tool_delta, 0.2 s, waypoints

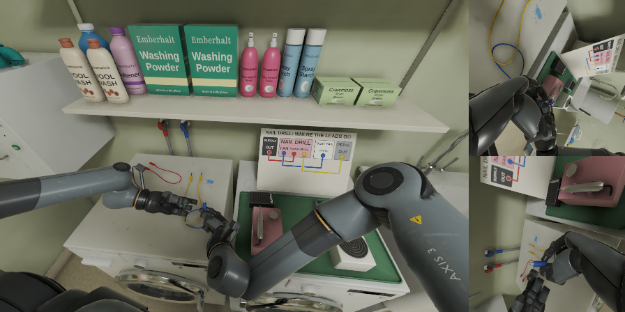R -99 515 308, -72 3 69, 46 77 45, 0, tips 19 40 122, 25 63 123, 6 44 75, -13 40 67. L -133 480 317, 94 -19 -29, -29 -89 -37, 14, tips 17 -25 107, 26 -68 109, 6 -43 75, -13 -40 67. Base. Camera 703, 0 66 75, 100 0 0

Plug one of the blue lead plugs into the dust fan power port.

R519512497t504517493i499487495m500500499r500500499 L500500500500500500501t500500501i500499500m500500499r500500500 B500500500
